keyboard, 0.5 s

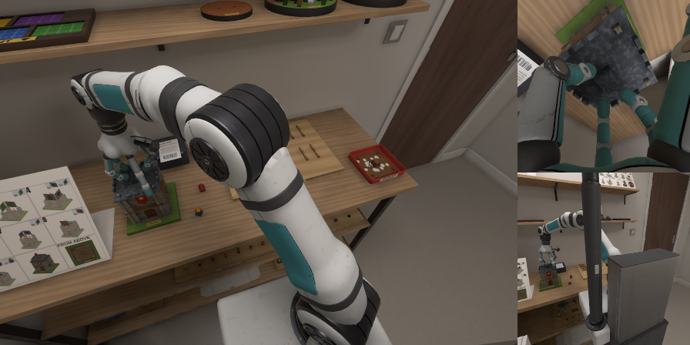R -362 516 453, -8 100 -2, -93 -8 -36, 43, tips 0 -29 147, 112 -36 130, 17 24 146, -18 24 146, -112 -36 130. Base. Head -18 49. Camera 716, 0 76 65, 100 0 0

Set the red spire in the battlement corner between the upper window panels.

> d72 f5 w32 x6 thumb 0 5 -2 index -1 0 0 middle -2 -3 -1 ring 2 -4 -1 little 1 0 1
